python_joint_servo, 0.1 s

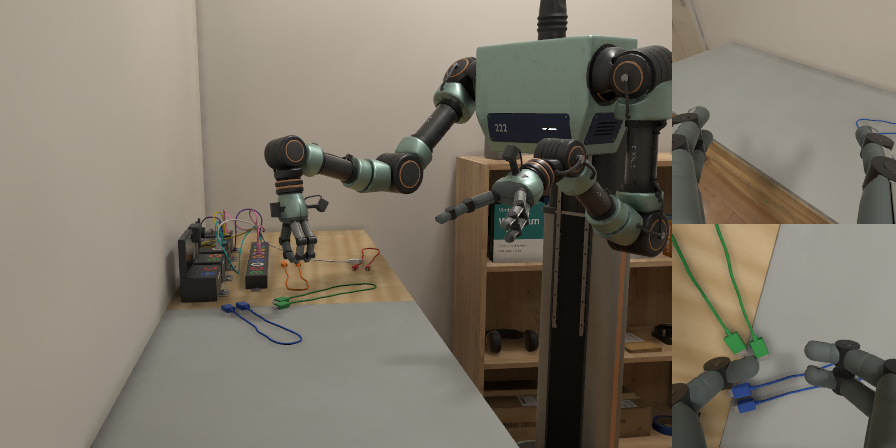R joints 43 -1 64 10 -106 -78, 623 -186 901, 0 17 -98, 14 98 17, 36, tips 0 -29 130, 12 24 131, -12 24 131. L joints -9 -1 137 0 -62 90, 532 236 1035, 91 0 -41, 0 -100 0, 126, tips 0 75 145, 12 -74 147, -12 -74 147. Torso joints 736. Base. Camera 1351 1014 1228, -56 -81 -17, -82 57 -1
right.servo_j([0.743, -0.022, 1.126, 0.166, -1.856, -1.370])
right.gripper.move(0.036)
right.move_thumb(0.000, -0.029, 0.130)
right.move_index(0.012, 0.024, 0.131)
right.move_middle(-0.012, 0.024, 0.131)
left.servo_j([-0.163, -0.013, 2.388, -0.004, -1.078, 1.562])
left.gripper.move(0.126)
left.move_thumb(0.000, 0.075, 0.145)
left.move_index(0.012, -0.074, 0.147)
left.move_middle(-0.012, -0.074, 0.147)
torso.move(0.736)
base.move(0.000, 0.000, 0.000)

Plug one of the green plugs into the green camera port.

right.servo_j([0.725, 0.015, 1.078, 0.096, -1.746, -1.647])
right.gripper.move(0.028)
right.move_thumb(0.000, -0.025, 0.128)
right.move_index(0.012, 0.019, 0.129)
right.move_middle(-0.012, 0.019, 0.129)
